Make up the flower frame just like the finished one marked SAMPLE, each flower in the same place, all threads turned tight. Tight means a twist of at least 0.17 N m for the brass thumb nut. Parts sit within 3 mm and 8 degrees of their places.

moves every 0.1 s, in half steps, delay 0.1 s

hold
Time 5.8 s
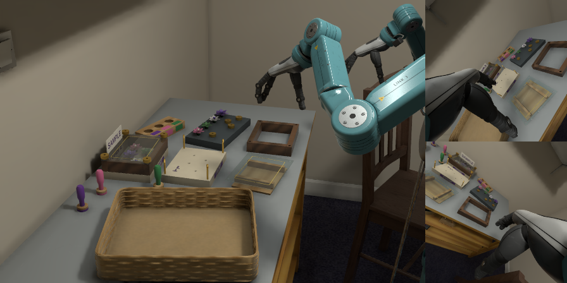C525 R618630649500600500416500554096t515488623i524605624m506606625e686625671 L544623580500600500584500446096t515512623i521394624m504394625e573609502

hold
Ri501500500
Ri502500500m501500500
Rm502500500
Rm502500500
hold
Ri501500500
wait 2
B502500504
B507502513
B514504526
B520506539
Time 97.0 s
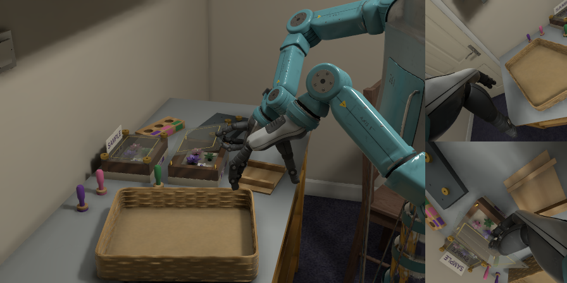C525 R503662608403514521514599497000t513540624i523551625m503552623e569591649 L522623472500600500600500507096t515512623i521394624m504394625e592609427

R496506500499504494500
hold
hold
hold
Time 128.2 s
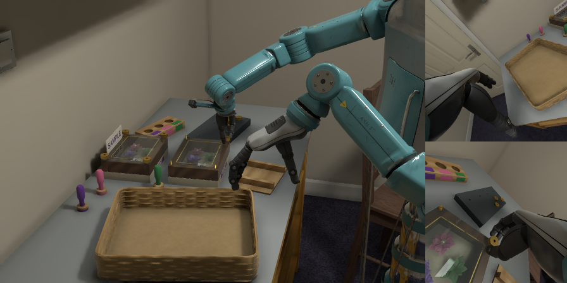C525 R508672629500600500522500598022t514529624i524566625m506567626e561599633 L523624472500600500600500507096t515512623i521394624m504394625e592609427

R503502498500388500500t500498500e549470578
R504500500500388500500t500498500m500500501
R503500501499388498500t501499501i499502501m501501501
R501500502497388499500t501504501i499497501m501496501
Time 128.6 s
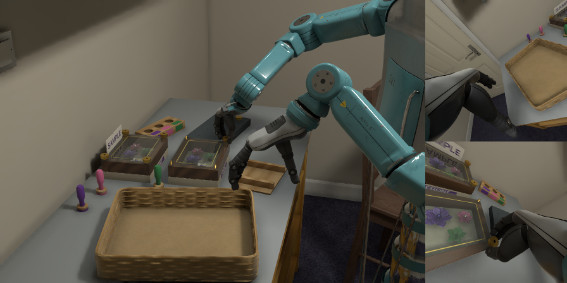C525 R508672629500600501442499582027t514526624i524568625m506569625e571593650 L523623472500600500600500507096t515512623i521394624m504394625e592609427

R501500502497388499500m500494500e556462555
R501500502498416501500t500505500i500495500
R498498501498460501500t500501499i500499499m500498499
R497500499498520501500t501509498i500496499m500495498
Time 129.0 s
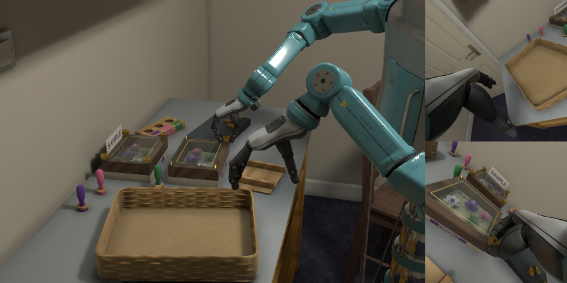C525 R509672630500600501404500527021t515530625i524565626m506565626e582587661 L523623472500600500600500507096t515512623i521394624m504394625e592609427

R497500499498574501500t501517494i499493497m500492496
R497500499500604500500t502523492i499490497m499490496e449530452
R497500499500614500500
R497498499502616499500t502520493m499489496
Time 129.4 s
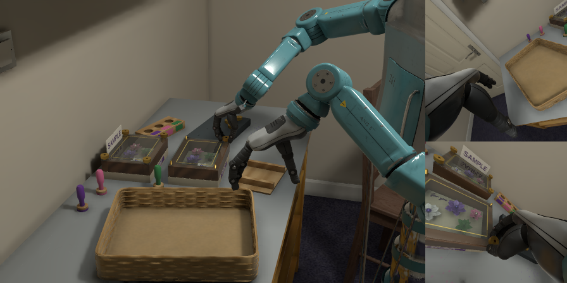C525 R508672629500600500430500572017t515532624i524563624m506565625e577590656 L523623472500600500600500508096t515512623i521394624m504394625e592609427

R498498501502616499500e442530426
R500500500502616499500
R500498500502616499500
R500498500500612500500
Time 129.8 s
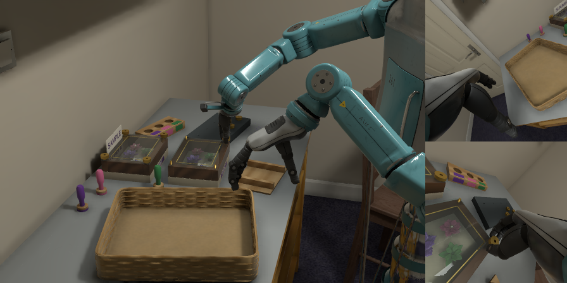C525 R508672629500600500508500600016t515532624i524562624m505565625e565597641 L522624472500600500600500507096t515512623i521394624m504394625e592609427

R500500500500606500500
R502500499502584499500t501511497i499496499m500494498
R502498496502544499500t500501500i500499500m500499500
R501498497501494502500t500499500i500501500m500501500
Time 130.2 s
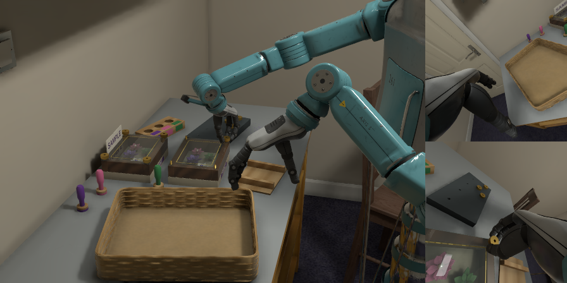C525 R508673630501600500569500573017t516532624i524563625m505565625e557600624 L522623472500600500600500508096t515512623i521394624m504394625e592609427

R499500498501442502500t499499500i500501500m500502500e521492553
R500500500500406500500t499498500i500501500m500502500
R502500499499392498500t499497500i500502500m500502500
R502500499500388500500i500503500m500503500
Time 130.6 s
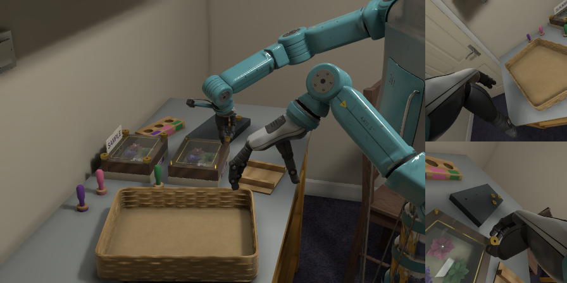C525 R508672629500600500520500598022t515529624i525565625m505568626e562599636 L522623472500600500600500507096t515512623i521394624m504394625e592609427

R503502501500388500500t500497500m500501500e545470580
R503502501499388498500t500497500i499501500
R501500502497388499500i499501500m501500499
R501500502498386501500t500504500i499497500m501495499
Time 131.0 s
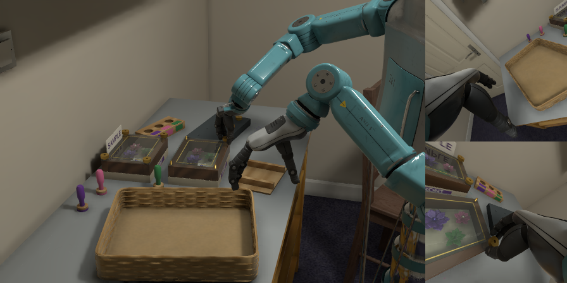C525 R508673629501600501441500581027t515526624i524568625m506569626e573592652 L522623472500600500600500507096t515512623i521394624m504394625e592609427

R501500502498386501500e556462559
R501498502498400501500i500497500m500495500
R498498501498442501500t500501500i500497500m500496500
Rt500499500i500496500m500501500
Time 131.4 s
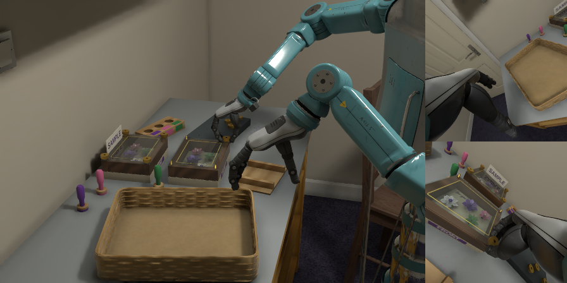C525 R509672629500600501404500528021t515529624i524565625m506565625e581587660 L523623472500600500600500507096t515512623i521394624m504394625e592609427

Rt500506499i500499500m500498499
Rt501515496i499496499m500494498
Rt501519494i499495498m500492497
Rt501512496i500497499m500495498
R498500501500514500500t501515495i499496498m500493497
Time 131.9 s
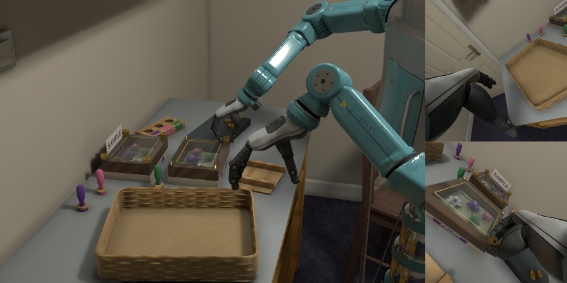C525 R509673629500600500403500526017t516531624i523562625m506564625e582586661 L523623472500600500600500507096t515512623i521394624m504394625e592609427

R497498502500556500500t501517494i499495498m499492496
R497498502500594500500t501519494i499494498m499491496
R497498502500612500500t501520493i499493498m499490496e443530443
R498498501502614499500
